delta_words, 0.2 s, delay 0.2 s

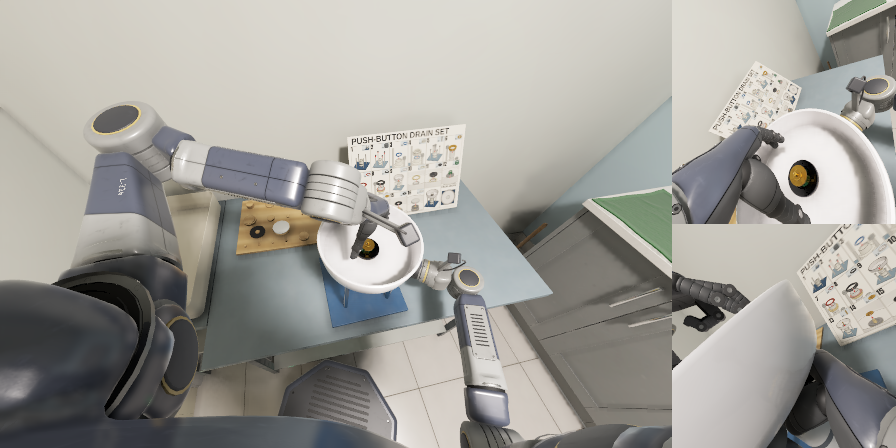R 79 520 286, -97 14 -20, -21 0 98, 15, tips 15 27 124, 15 67 125, 7 46 63, -10 43 56, -22 42 51. L 72 405 287, 0 100 0, -58 0 -81, 96, tips 15 12 123, 24 -106 124, 7 -106 125, -10 -40 66, -22 -39 60. Base. Head 13 52. Camera 659, 0 79 62, 100 0 0

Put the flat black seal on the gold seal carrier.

R right 0 tipaway 0 close 14t500516496i503485496m500499501r500500500l500500500 L left 50 up 22 away 27 ccw 2 close 20t500484501i500514501m500512500l500500500 B500500500
